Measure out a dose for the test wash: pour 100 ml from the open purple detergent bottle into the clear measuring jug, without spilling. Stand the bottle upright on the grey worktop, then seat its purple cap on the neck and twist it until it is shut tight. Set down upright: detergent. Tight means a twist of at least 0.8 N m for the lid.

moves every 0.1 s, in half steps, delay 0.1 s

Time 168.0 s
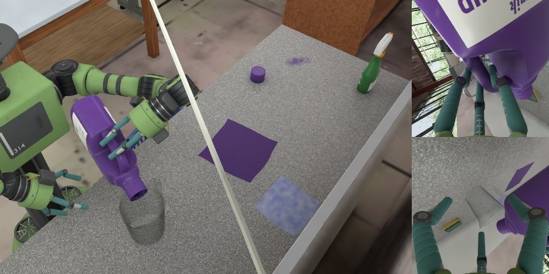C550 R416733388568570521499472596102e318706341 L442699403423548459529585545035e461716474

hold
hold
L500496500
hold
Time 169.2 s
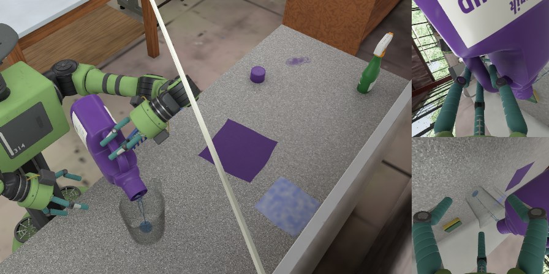C550 R416733388568570521499472596102e318706341 L442698403422548460528584546035e460715473

L503494497506500504500
hold
hold
hold
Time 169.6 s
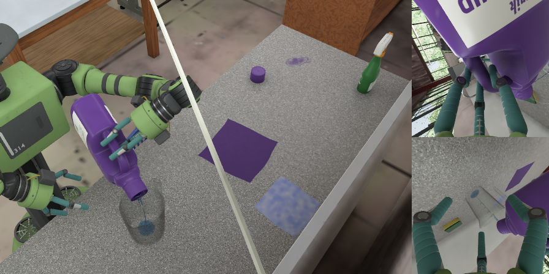C550 R416733388568570521499472596102e318706341 L443698402421548461527584548035e460714472

hold
hold
hold
hold
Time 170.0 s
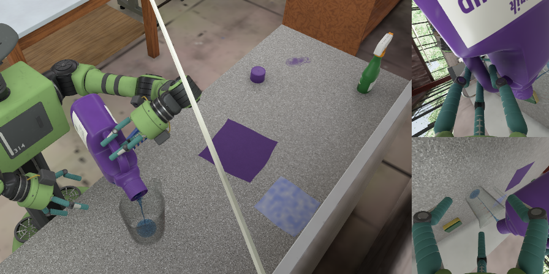C550 R416733388568570521499472596102e318706341 L443698402421548461527584548035e460714472

hold
hold
hold
L502496499503500503500
